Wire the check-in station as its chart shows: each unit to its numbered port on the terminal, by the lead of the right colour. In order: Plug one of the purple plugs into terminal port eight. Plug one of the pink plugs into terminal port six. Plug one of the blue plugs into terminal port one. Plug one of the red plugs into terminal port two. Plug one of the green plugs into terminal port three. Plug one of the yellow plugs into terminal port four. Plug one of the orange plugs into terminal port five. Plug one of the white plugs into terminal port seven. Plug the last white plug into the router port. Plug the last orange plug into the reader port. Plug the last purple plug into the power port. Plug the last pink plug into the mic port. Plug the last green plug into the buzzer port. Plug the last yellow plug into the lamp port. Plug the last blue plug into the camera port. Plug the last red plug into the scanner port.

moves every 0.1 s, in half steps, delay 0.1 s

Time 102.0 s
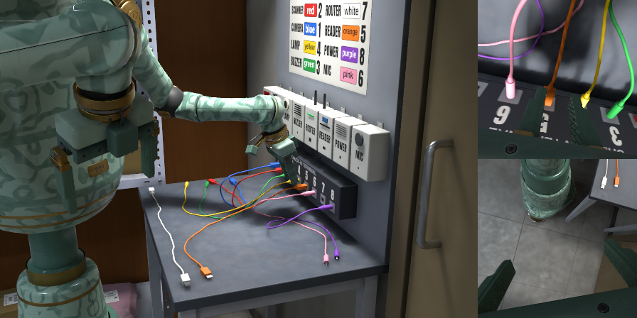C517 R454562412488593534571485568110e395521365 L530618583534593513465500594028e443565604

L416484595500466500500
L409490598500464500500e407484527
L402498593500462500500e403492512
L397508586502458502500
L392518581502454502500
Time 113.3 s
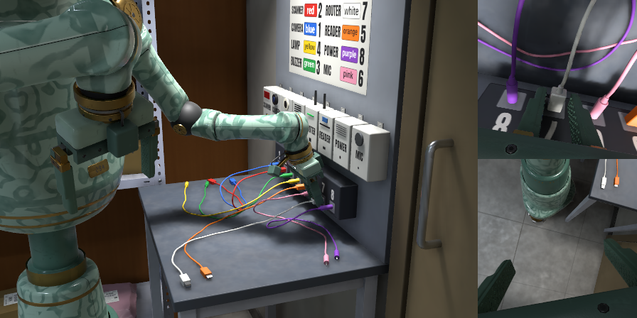C517 R454562412488593534571485568110e395521365 L547625555536593510470501595028e461574579

L463466486
L452470478500510500500
L448482468502524502500
L438492454502538502500
L425500439500550500503
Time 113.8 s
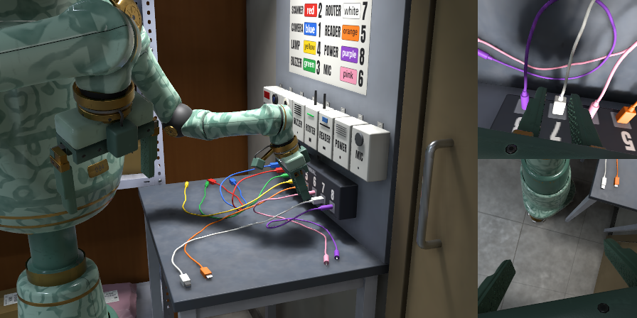C517 R454562412488593534571485568110e395521365 L535619548537593505485500599028e453576583

L413506429498556500500
L409508426500558502500
L404512423500558502500
L397516418500558502500
L391520415498558502500
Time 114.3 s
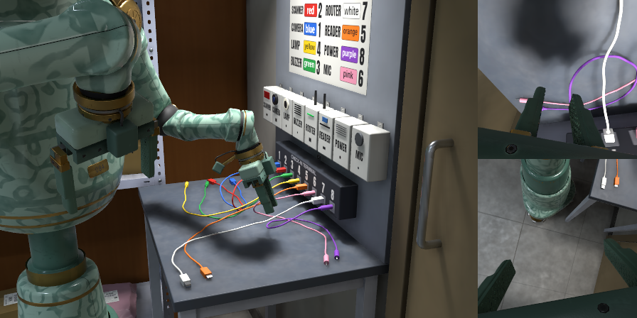C517 R454562412488593534571485568110e395521365 L511622528535593487535500594031e443577589

L388522413498558500500
L391522415498556500500
L393520414500554502500
L391520415500552502500
L393522418498552500500
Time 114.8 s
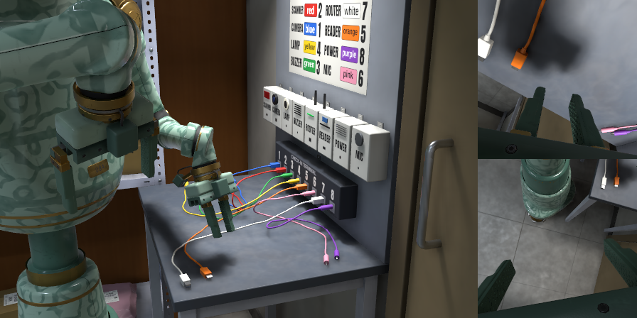C517 R454562412488593534571485568110e395521365 L483627506525593472576499565031e437579586

L405522426498548500500
L425522439500540502500
L456530455500528502500
L483536468498514500500
L495526485
